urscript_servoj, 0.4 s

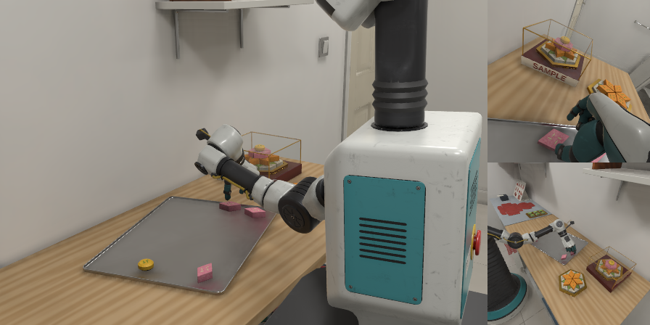R joints 47 25 57 -18 -88 90, 568 -564 55, 24 -4 -97, -21 -98 -2, 28, tips 15 17 125, 15 77 125, 6 44 74, -10 40 66, -21 39 59. Torso joints 315. Base. Camera -117 653 610, 45 -84 -32, -88 -47 -2
servoj([0.8242, 0.4369, 0.9978, -0.3072, -1.5416, 1.5639])
rq_move(181)
set_thumb([0.015, 0.017, 0.125])
set_index([0.015, 0.077, 0.125])
set_middle([0.006, 0.044, 0.074])
set_ring([-0.010, 0.040, 0.066])
set_little([-0.021, 0.039, 0.059])
set_torso([0.315])
set_base([0.000, 0.000, 0.0000])

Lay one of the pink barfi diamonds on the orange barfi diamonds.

servoj([0.8304, 0.4084, 0.9700, -0.3447, -1.4972, 1.5764])
rq_move(180)
set_middle([0.006, 0.044, 0.073])
set_base([0.000, 0.000, 0.0001])
